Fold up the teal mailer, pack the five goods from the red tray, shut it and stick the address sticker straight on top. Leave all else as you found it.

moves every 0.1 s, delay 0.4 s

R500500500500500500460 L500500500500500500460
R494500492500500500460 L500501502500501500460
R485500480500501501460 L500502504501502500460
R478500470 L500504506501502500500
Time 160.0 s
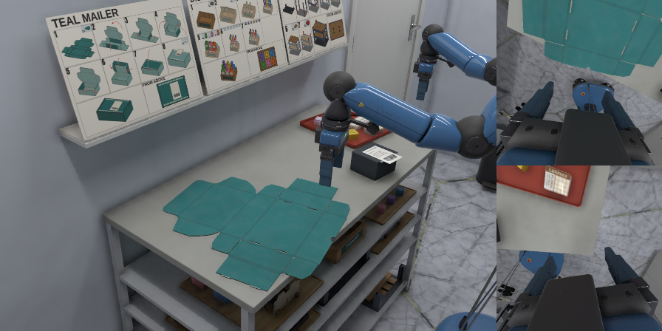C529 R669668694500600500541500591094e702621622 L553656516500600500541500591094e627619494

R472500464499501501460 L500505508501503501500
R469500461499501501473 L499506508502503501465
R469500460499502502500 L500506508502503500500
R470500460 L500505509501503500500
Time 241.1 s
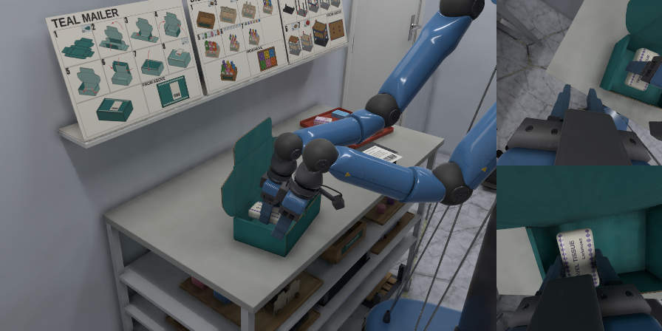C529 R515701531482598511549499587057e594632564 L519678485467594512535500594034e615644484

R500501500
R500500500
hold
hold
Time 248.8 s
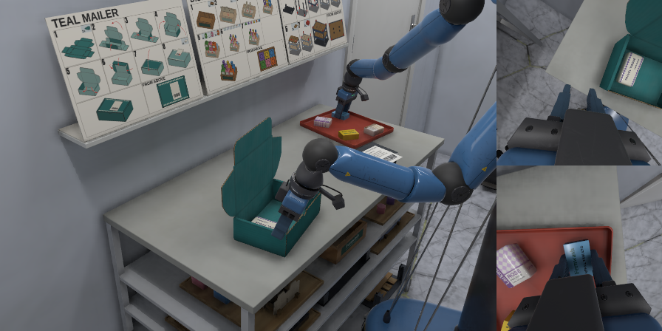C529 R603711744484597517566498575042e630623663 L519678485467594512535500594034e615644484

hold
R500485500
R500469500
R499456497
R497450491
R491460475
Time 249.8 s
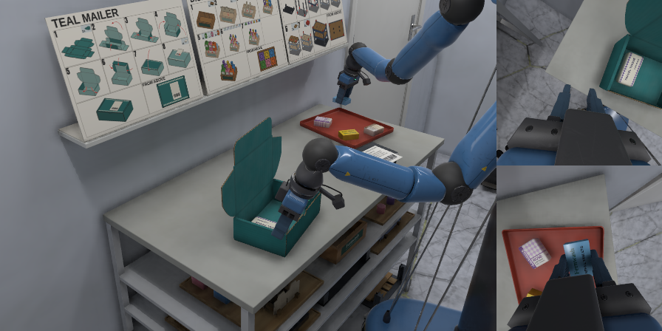C529 R602691742483597518567498575042e632631655 L519677485467594512535500594034e615644484

R481498445499498500500
R481499445
R481499446499498500500
R480499445
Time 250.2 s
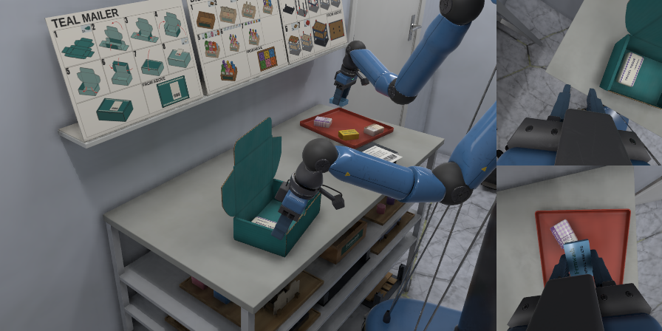C529 R594686719483597517565498576042e632643638 L519678485467594512535500594034e615644484

R480498445499498500500
R481498446
R481499446499499500500
R481499445499498500500
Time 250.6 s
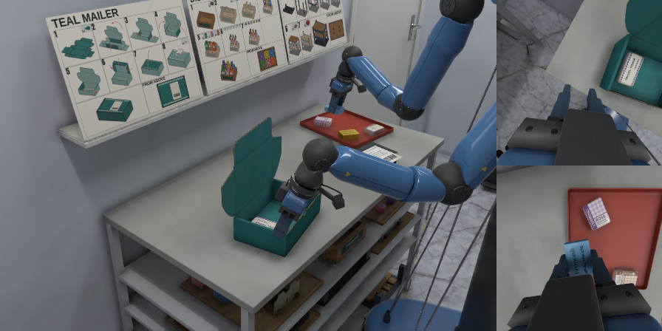C529 R585685695483597516563498578042e633651621 L519678485467594512535500594034e615644484

R481498445
R481498446499498500500
R480498445
R480498445499498501500
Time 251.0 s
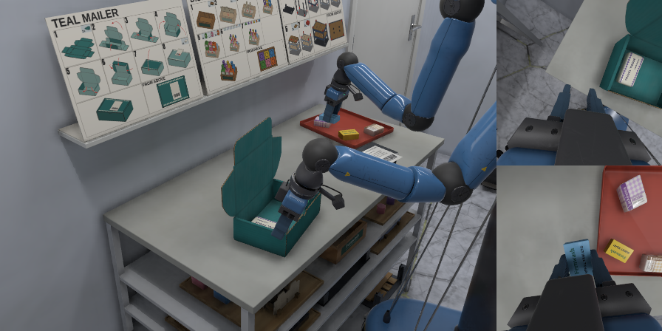C529 R577685671483597515561498579042e637654608 L519678485467594512535500594034e615644484

R481498445
R481498446499498500500
R480498446
R480498445499498500500
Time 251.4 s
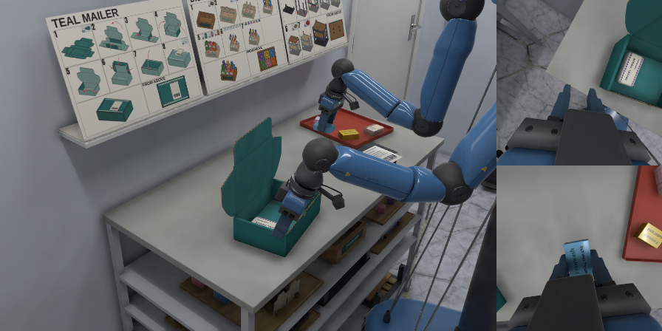C529 R568684647483597515560498580042e641655600 L519678485467594512535500594034e615644484

R480498445
R480498445499498500500
R481498445
R481498445499498500500
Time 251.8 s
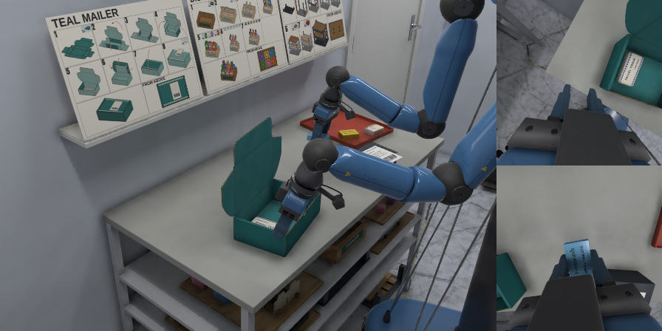C529 R560683623483598514558498582042e642656597 L519678485467594512535500594034e615644484

R480498446
R478498446498498500500
R475498447
R471499450499498501500
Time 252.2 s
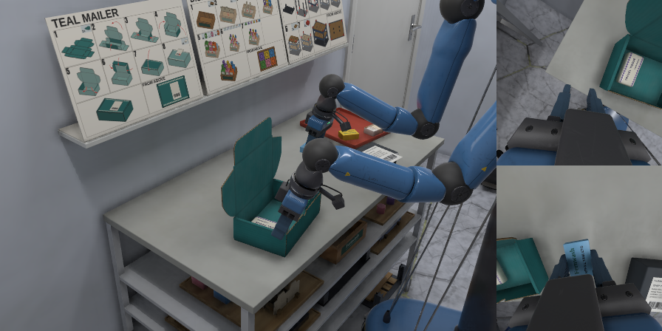C529 R551682599483598513556498583042e636655595 L519678485467594512535500594034e615644484

R467500452
R465500454499498500500
R464500454
R464500454499498500500
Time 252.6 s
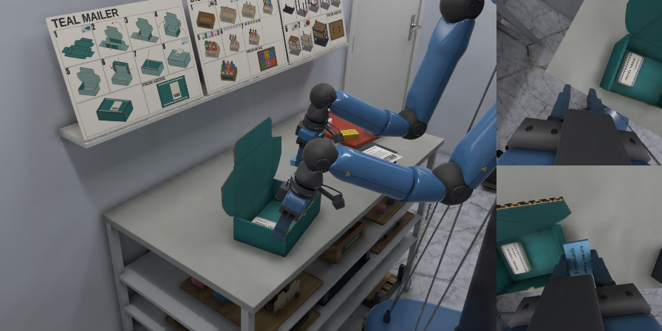C529 R541681576483598512554499584042e625653590 L519678485467594512535500594034e615644484

R464500454
R464504455499498501500
R466511459
R475528472499499501500
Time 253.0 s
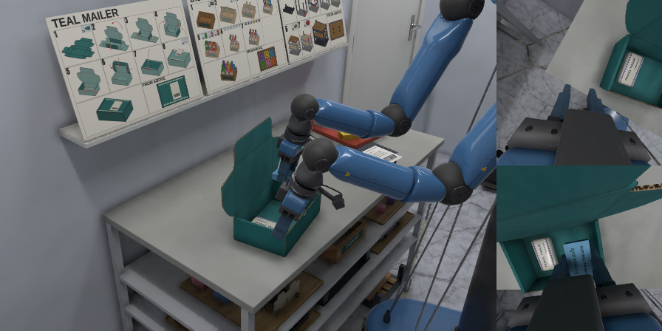C529 R526682555483598511552499586042e609646580 L519678485467594512535500594034e615644484

R486543486
R493541496
R497531500
R499520501
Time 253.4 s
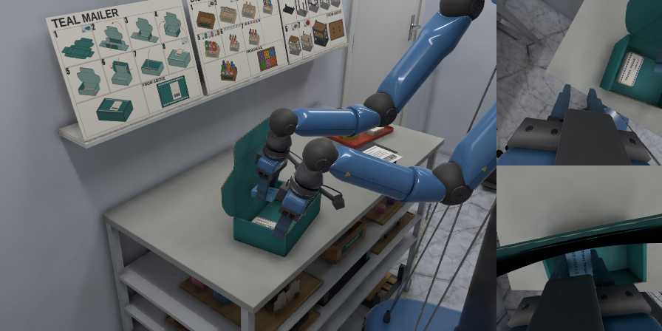C529 R511686537482598511550499587042e594633568 L519678485467594512534500594034e615644484

R500511500500500500516
hold
hold
hold
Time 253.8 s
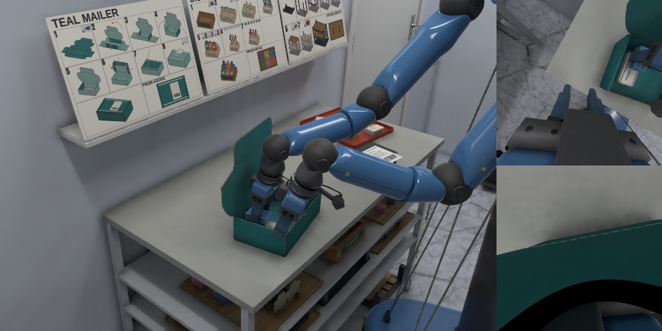C529 R508703535482598510549500587042e588626565 L519678485467594512535500594034e615644484

hold
hold
hold
hold
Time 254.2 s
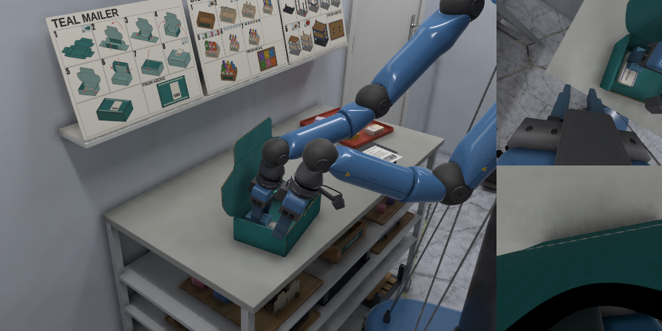C529 R508704535482598510549500587049e587625564 L519678485467594512535500594034e615644484

R501484500
R502467500
R506457502
R510455507500501500500
R520467521500503500500
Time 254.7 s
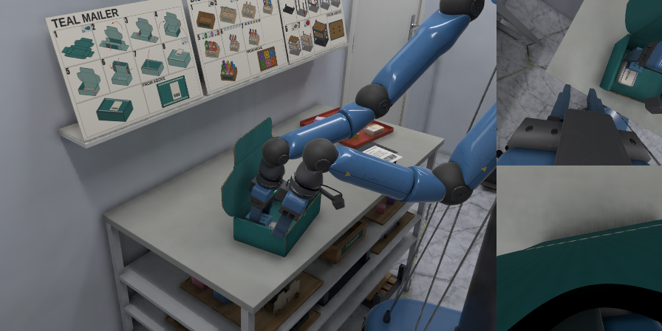C529 R508704535482598510549500587058e587625564 L519678485467594512535500594034e615644484

R529482534500504500500
R533493540501505499500
R533498541501506499500
R534500541501505500500
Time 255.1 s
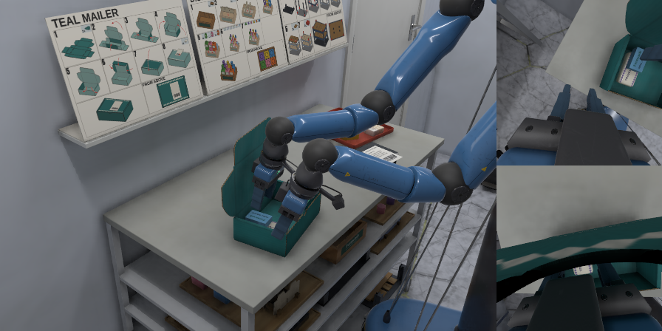C529 R510687536482598510550501587058e592631567 L519678485467594512535500594034e615644484

R534500541501505500500
R534500542500506499500
R534501542500506499500
R532502543501506499500
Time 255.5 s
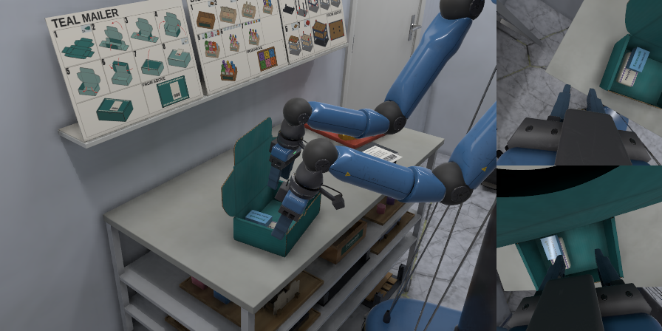C529 R524682553482598511556501583058e605643577 L519678485467594512535500594034e615644484

R529502545501506499524
R526503547500507500500
R524504548500507500500
R522504549501507499500
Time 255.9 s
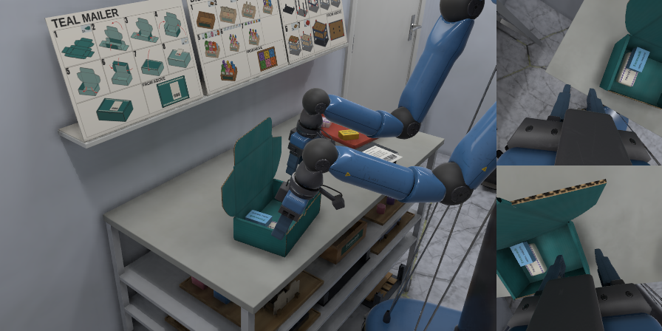C529 R539682571483598512563501578058e620651587 L519678485467594512535500594034e615644484

R521504549501507499500
R521504548501507500500
R522504548501508500500
R522505549501508500500
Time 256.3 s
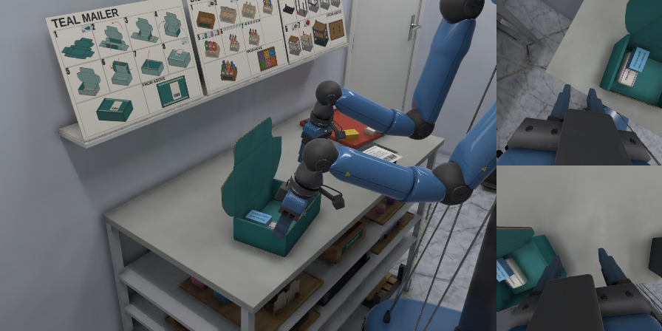C529 R550683591485598513570501571078e633655593 L519678485467594512535500594034e615644484

R522505549501507500500
R522504549501507500500
R521504548500507499500
R521504548500507499500
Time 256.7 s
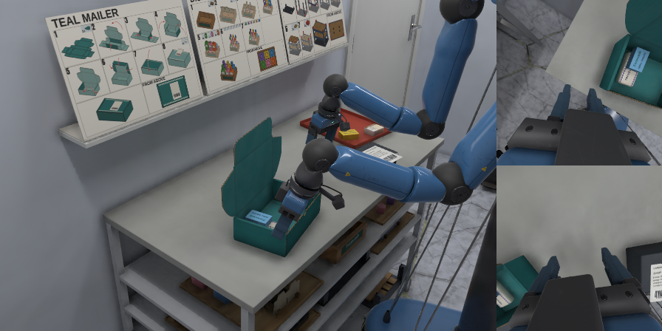C529 R560685613487598515578501563082e642656596 L519678485467594512535500594034e615644484

R522504549501507500500
R523504549501508500500
R523504548501508500500
R524504548501507500500
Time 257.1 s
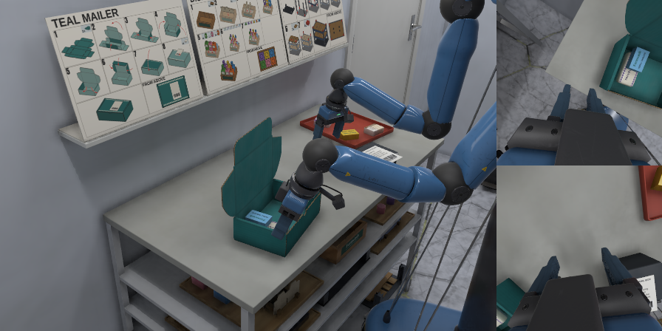C529 R570687634488598516584501554082e646656596 L519678485467594512535500594034e615644484

R525505548501507499500
R525504547501507499500
R525504547501507500500
R524504548501508500500
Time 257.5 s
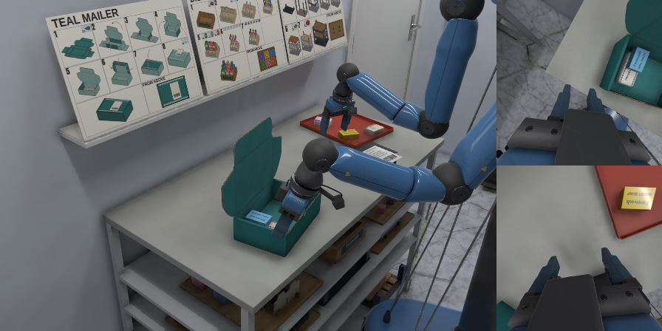C529 R580688656490598518590501544082e645656598 L519678485467594512535500594034e615644484

R524504546500507499500
R521503539500506499500
R516502530501505500500
R509501517
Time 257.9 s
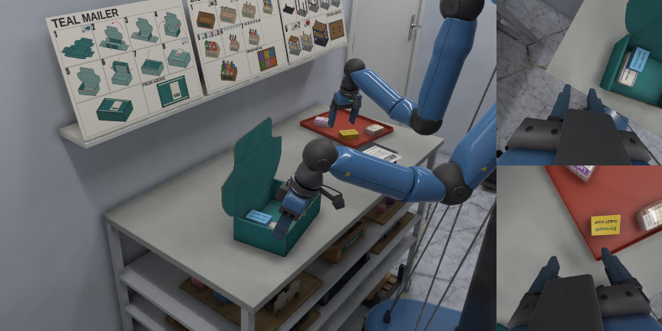C529 R591690676492598519594501535082e641655604 L519678485467594512535500594034e615644484

hold
R500500500
hold
R500503500500500500504
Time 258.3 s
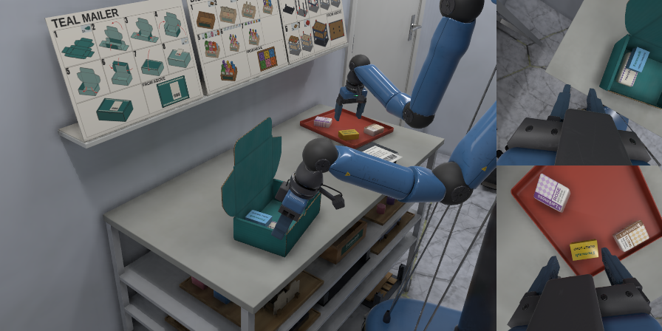C529 R600692693494598519597501526082e639654613 L519678485467594512535500594034e615644484

R502516499500501499500
R503529498
R502535498
R501534499
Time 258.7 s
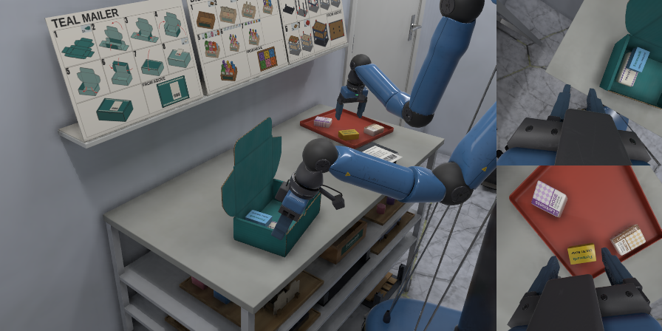C529 R600692695494598520597501525082e638653614 L519678485467594512535500594034e615644484

R501525499
R501515499
R500507500
hold
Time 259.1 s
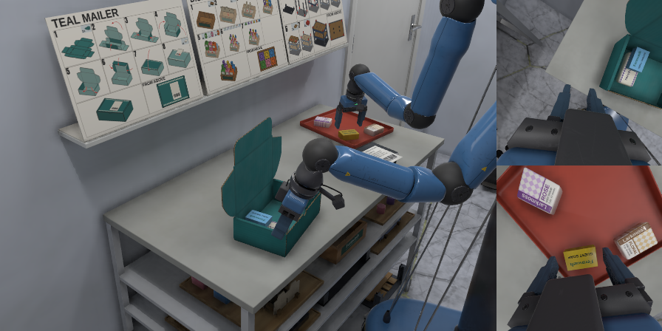C529 R601703694495598520597500524086e639654612 L519678485467594512535500594034e615644484

R500499500
R500499500500500500460
R500500500500500500460
R500500500500500500460
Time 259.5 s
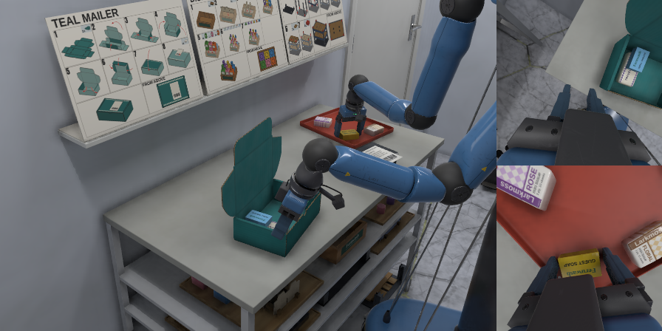C529 R601711694495598520597500524086e640654611 L519678485467594512535500594034e615644484

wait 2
R500500500500500500460
R500500500500500500490
R501500500500500500490
R501500500500500500490
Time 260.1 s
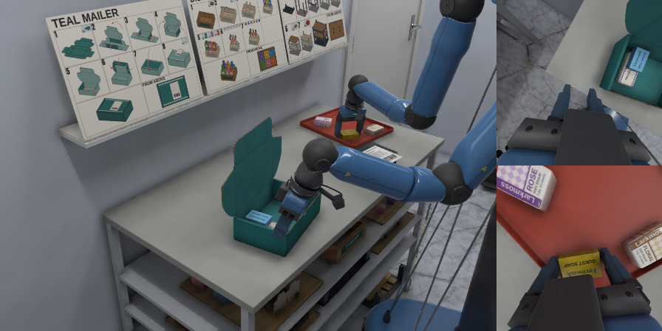C529 R601711694495598520597500524075e640654611 L519678485467594512535500594034e615644484

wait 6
R500486500
R500470499
R499457498
R497452494
R489460480500497500500
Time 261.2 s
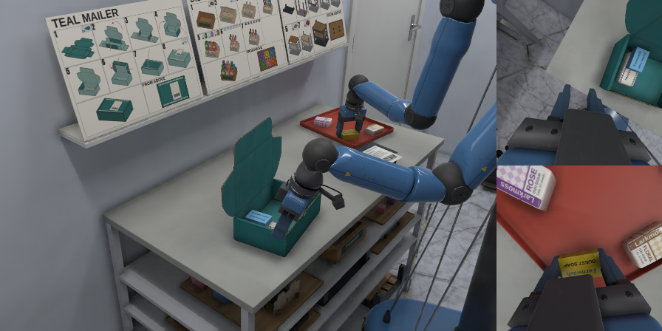C529 R601711694495598520597500524069e640654611 L519678485467594512535500594034e615644484

R480474466500494500500
R475486456499493500500 L500500500
R474494452499493500500
R474498452500492500500
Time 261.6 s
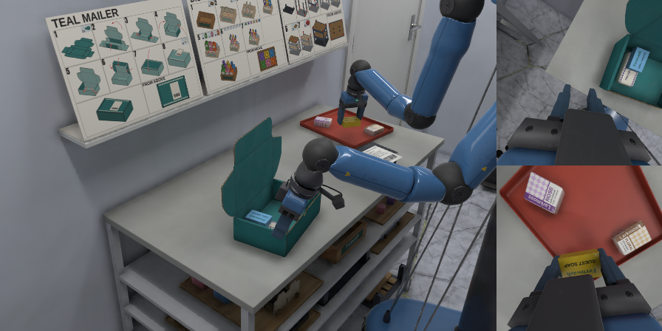C529 R601694693495598520597500524069e639654611 L519678485467594512535500594034e615644484

R473498452500492500500
R473498451499493500500
R474498451499492501500
R475498451499492501500
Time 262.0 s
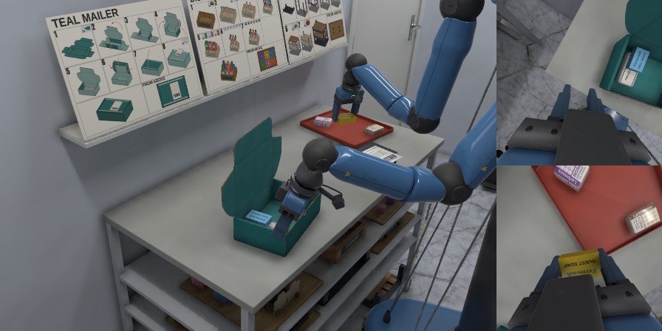C529 R591686675494598520594499534069e641655604 L519678485467594512535500594034e615644484

R475498450499493500500
R476498449499492500500
R477498449499492500500
R477498450499492500500
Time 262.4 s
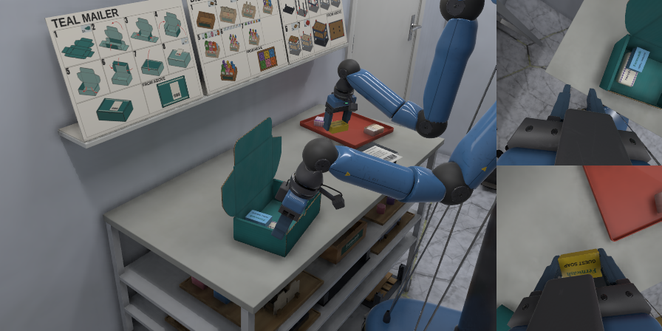C529 R579685653491598520590499544069e644656598 L519678485467594512535500594034e615644484

R476498450499492501500
R477499449499493501500
R477498449499493500500
R476497449499492500500
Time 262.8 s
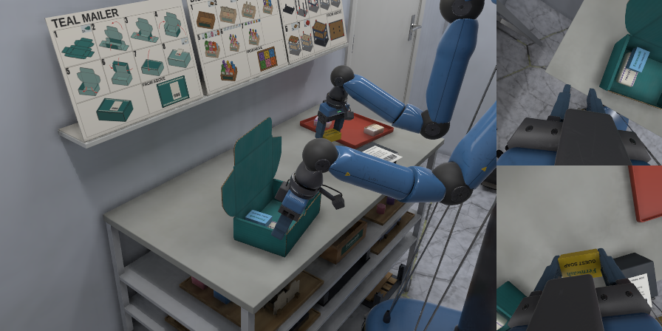C529 R568684631490598518584499554069e645656596 L519678485467594512535500594034e615644484

R476498449499492500500
R477498449499492500500
R477498449499492500500
R477498449499493500500
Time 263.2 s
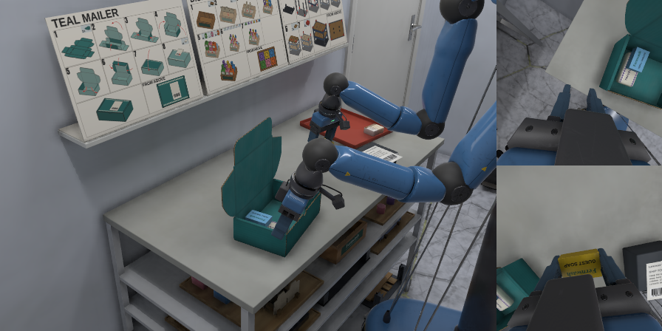C529 R558683609487598517577499563069e640655596 L519678485467594512535500594034e615644484

R477499449499493500500
R476500449499493501500
R475500449499493501500
R475500450499494500500
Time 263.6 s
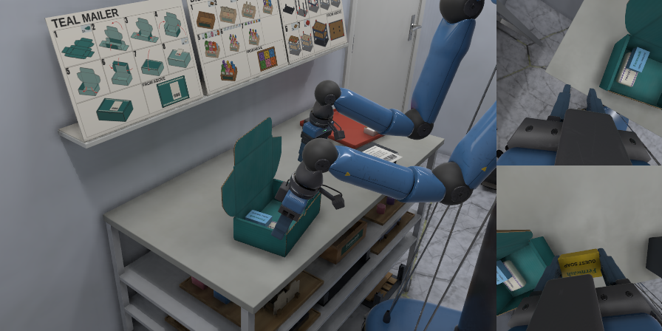C529 R548682587486598515569499572069e630654592 L519678485467594512535500594034e615644484

R475500449500494500500
R476500449500494501500
R476501450499494501500
R476506452499494500500
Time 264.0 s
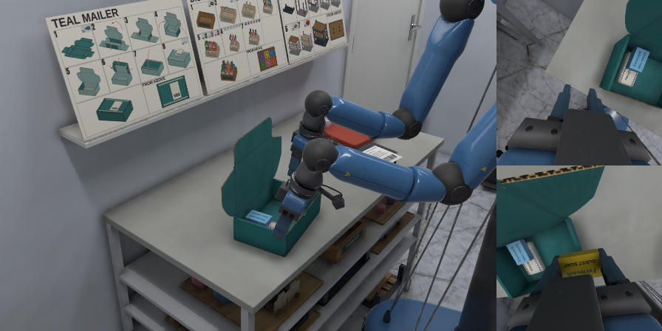C529 R537682565484598513562499579069e618650584 L519678485467594512535500594034e615644484

R477513456499494500500
R483529470499496501500
R491543486499498501500
R496541496
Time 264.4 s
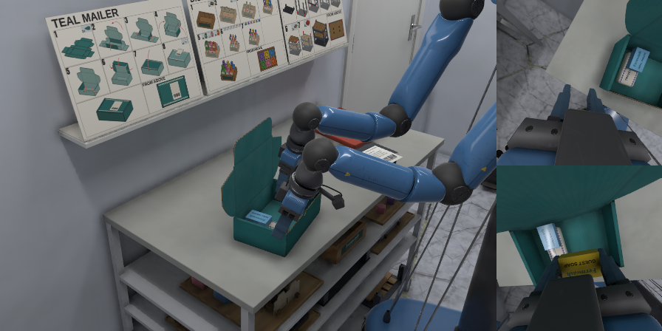C529 R527683543483598512555499584069e605642573 L519678485467594512535500594034e615644484

R498530500
R499519501
R500511500500500500515
hold
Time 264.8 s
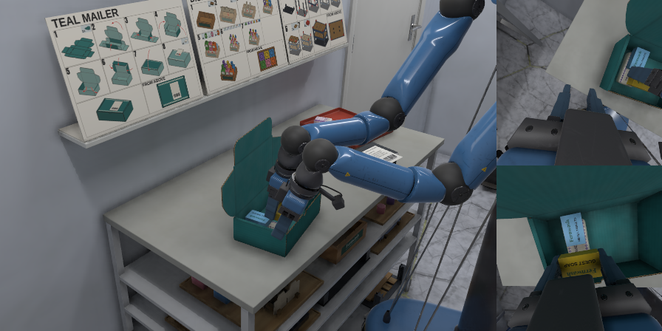C529 R519695529482598511549499587069e598634565 L519678485467594512535500594034e615644484

hold
hold
R500501500
R500500500
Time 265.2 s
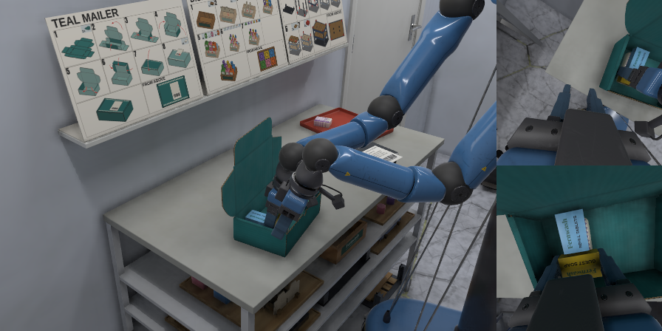C529 R518705529482598511549500587069e596633564 L519678485467594512535500594034e615644484

hold
hold
hold
R501484500
